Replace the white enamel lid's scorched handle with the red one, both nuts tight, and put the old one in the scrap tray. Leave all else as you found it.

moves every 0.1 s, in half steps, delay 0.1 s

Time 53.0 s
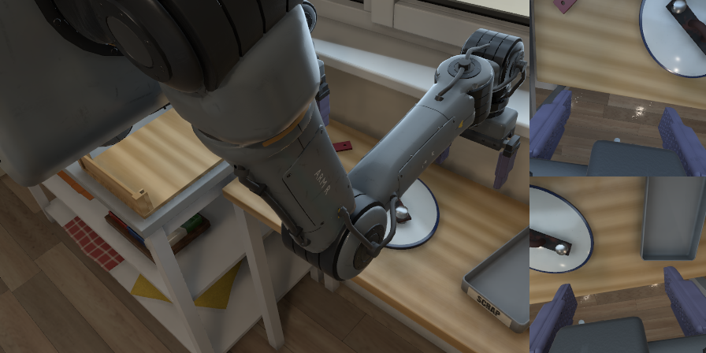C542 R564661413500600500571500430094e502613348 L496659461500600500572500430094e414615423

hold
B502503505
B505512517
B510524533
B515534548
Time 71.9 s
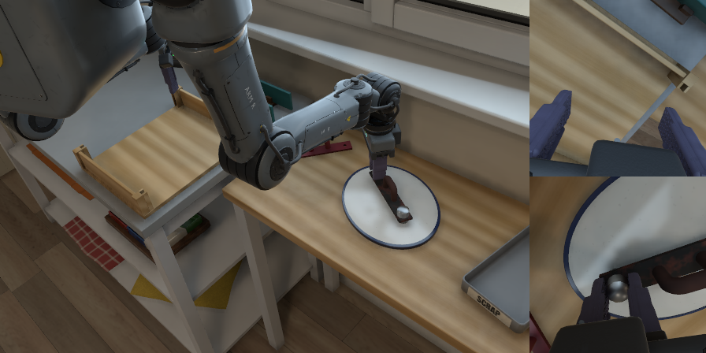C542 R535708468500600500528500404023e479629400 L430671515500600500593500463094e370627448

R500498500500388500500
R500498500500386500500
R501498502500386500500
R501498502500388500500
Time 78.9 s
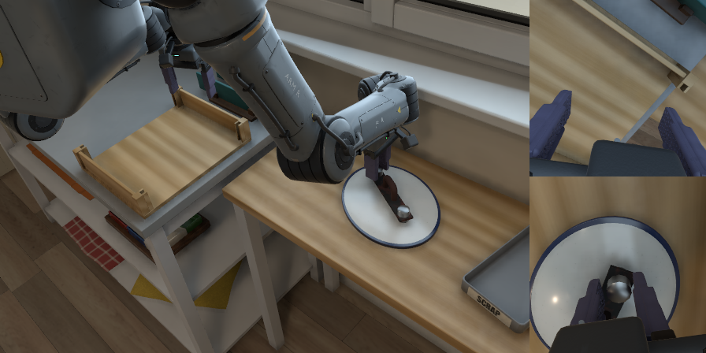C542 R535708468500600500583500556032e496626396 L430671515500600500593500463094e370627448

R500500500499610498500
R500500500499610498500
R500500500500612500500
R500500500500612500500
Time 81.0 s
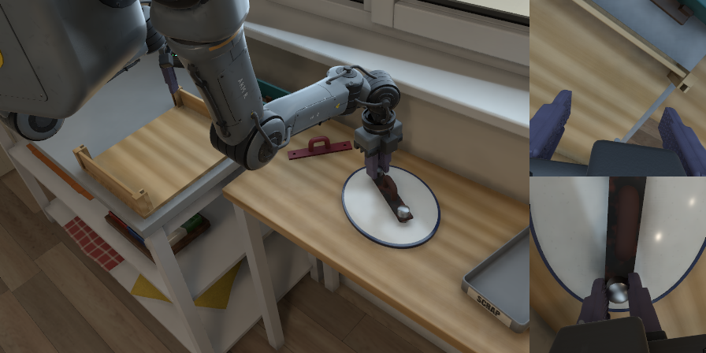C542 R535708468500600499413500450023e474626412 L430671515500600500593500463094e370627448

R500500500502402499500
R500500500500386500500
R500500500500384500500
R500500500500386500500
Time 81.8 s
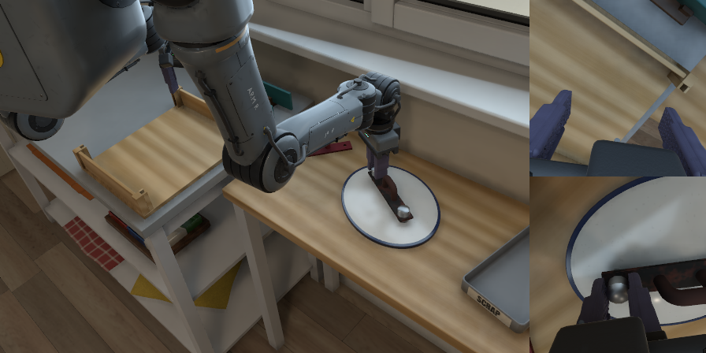C542 R535708468500600500551500414023e481629399 L430671515500600500593500463094e370627448

R502500499500386500500
R502500499500386500500
R502500499500384500500
R502500499500384500500
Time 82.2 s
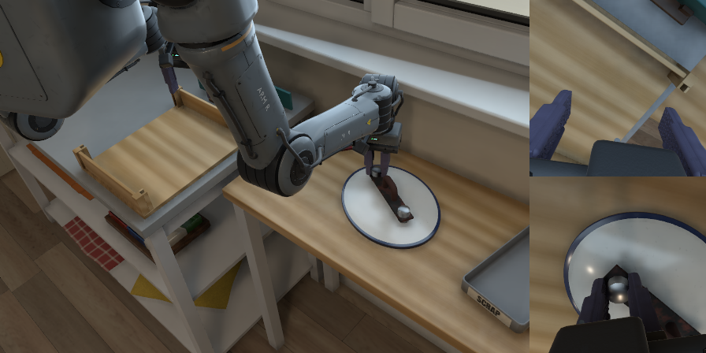C542 R534708468500600500599500485023e488628396 L430671515500600500593500463094e370627448

R502500499500386500500e555486495
R502500499500390500500
R502500499500394500500
R502500499500396500500
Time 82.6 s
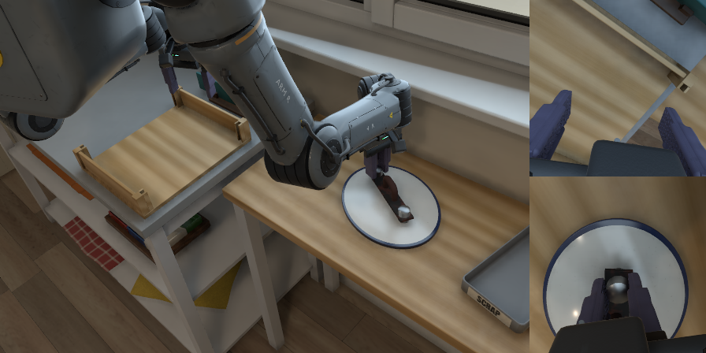C542 R534708468500600500576500565023e500624395 L430671515500600500593500463094e370627448

R502498499500404500500
R502496499500440500500
R502494499500480500500
R500490500
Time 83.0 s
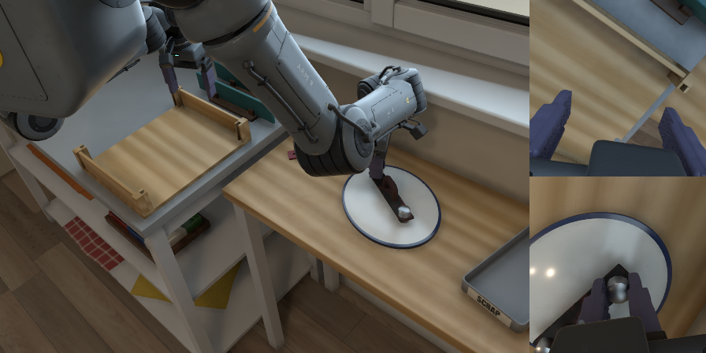C542 R535707468500600500529500596023e507621395 L430671515500600500593500463094e370627448

R500486500
R501482502
R501480502
R500486500
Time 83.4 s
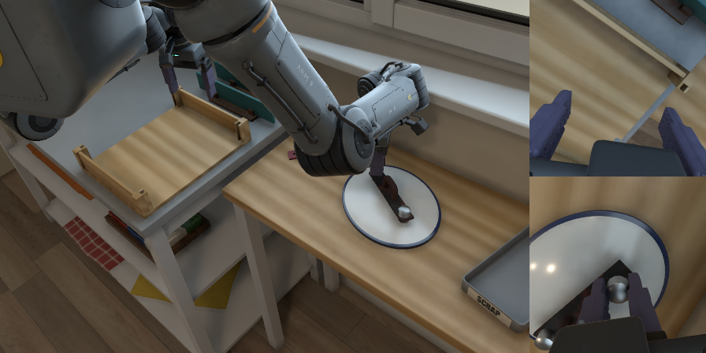C542 R535704468500600500529500596023e506622396 L430671515500600500593500463094e370627448

hold
hold
hold
R492474500500510500500
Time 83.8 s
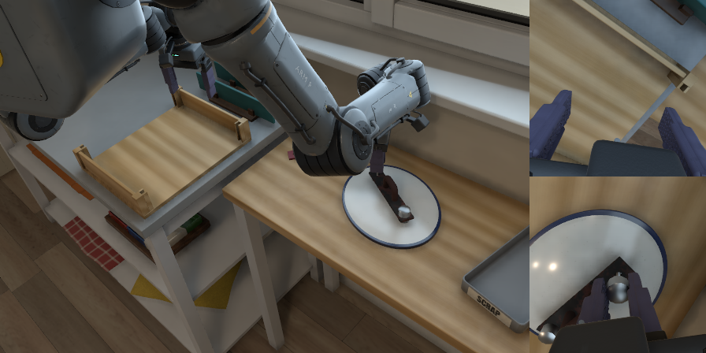C542 R535703468500600500529500596023e506622396 L430671515500600500593500463094e370627448

R482450497500526500500e446520508
R466462489500550500500e408532506
R452484482498570501500e399530494
R444496478498578501500e410522481
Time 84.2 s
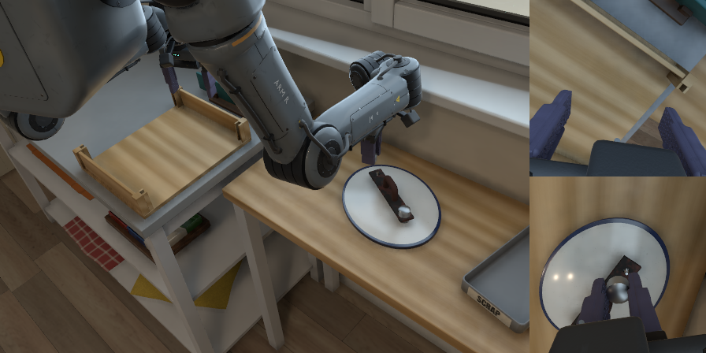C542 R528695465500600500561500580023e489627396 L430671515500600500593500463094e370627448

R447498481500580500500
R449500481500580500500
R445500482500580500500
R445502482500580500500
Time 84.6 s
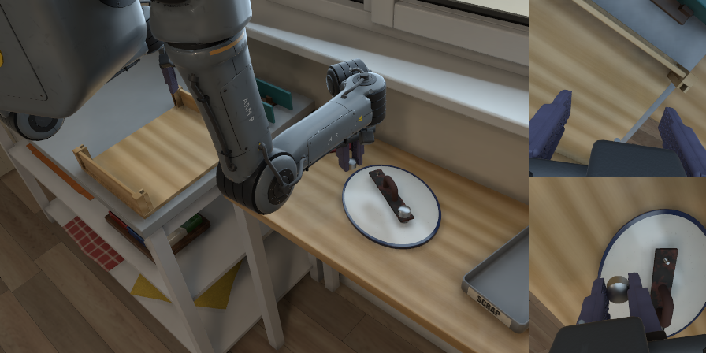C542 R516695461500600500596500529023e474630388 L430671515500600500593500463094e370627448

R447504481500580500500
R447512481500580500500
R450526483500576500500
R461548488500556500500
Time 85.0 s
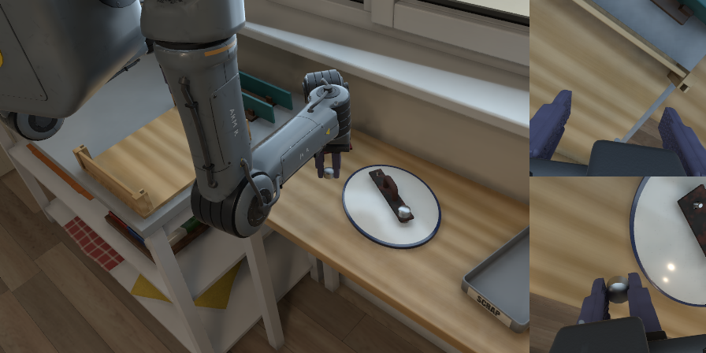C542 R504698457500600500595500468023e469629377 L430671515500600500593500463094e370627448

R475568492500534500500
R491574496502518499500
R498568499
R500550500
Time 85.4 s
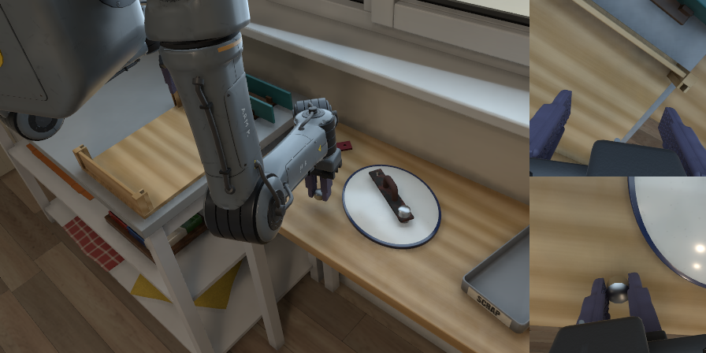C542 R501714456500600500588500453023e475629375 L430671515500600500593500463094e370627448

R500532500500500500513
R500516500
R501504502
hold
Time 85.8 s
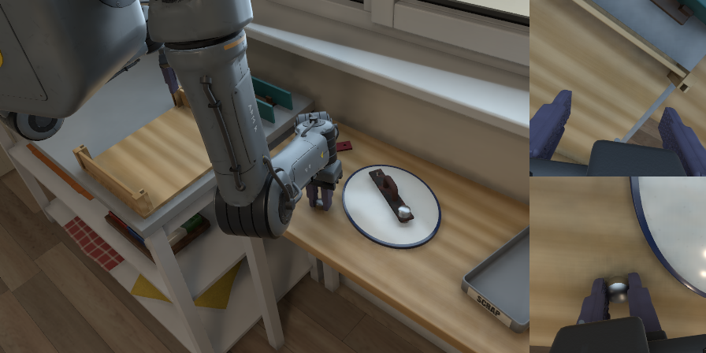C542 R501718456500600500588500452023e477629376 L430671515500600500593500463094e370627448

hold
hold
hold
hold
R499472498
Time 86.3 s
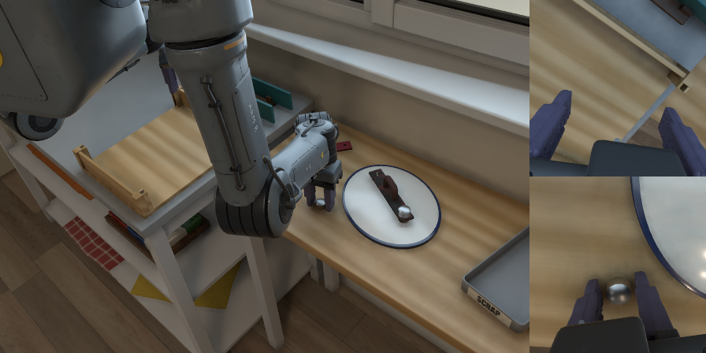C542 R501718456500600500588500453036e477629376 L430671515500600500593500463094e370627448

R500442500
R500426500
R502420499500502500500
R511422495500516500500
